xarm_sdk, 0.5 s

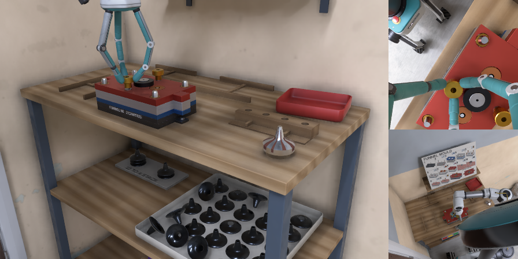R 446 7 95, 0 0 -100, 98 18 0, 22, tips 0 -17 198, 16 8 198, -14 10 198. Base. Camera 12 -693 311, 62 68 -39, 74 -68 -2
arm.set_servo_cartesian([445.9, 6.9, 94.9, -179.9, -0.2, 100.2])
arm.set_gripper_position(107)
arm.move_thumb(0.0, -17.5, 198.1)
arm.move_index(16.0, 8.0, 198.3)
arm.move_middle(-14.0, 9.6, 198.5)
base.move(0.0, 0.0, 0.0)

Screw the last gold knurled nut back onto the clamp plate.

arm.set_servo_cartesian([446.2, 7.4, 95.0, -179.9, 0.3, 35.1])
arm.set_gripper_position(36)
arm.move_thumb(0.0, -1.5, 193.1)
arm.move_index(-7.3, -2.0, 189.2)
arm.move_middle(6.7, -4.7, 189.5)
base.move(-0.1, 0.1, 0.0)
